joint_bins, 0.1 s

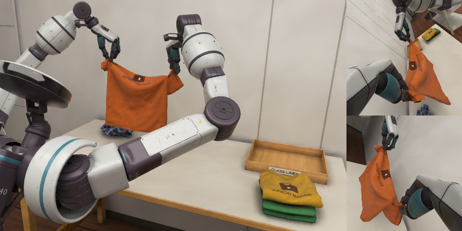R joints 147 44 -64 83 95 -83 -4, 820 -195 1263, 21 2 -98, 68 72 16, 0, tips 20 48 154, 30 64 155, 6 57 153. L joints 149 35 -62 73 99 -93 -25, 819 163 1290, 23 10 -97, -40 91 0, 0, tips 19 -47 154, 28 -65 156, 6 -63 154. Torso joints 240. Base. Camera -501 -771 1487, 87 38 -30, 41 -91 3

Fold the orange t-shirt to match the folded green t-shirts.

128 128 128 127 128 128 128 0 128 128 128 128 128 128 128 128 128 129 128 127 127 129 128 128 0 128 128 128 128 128 128 128 128 128 127 128 128 128
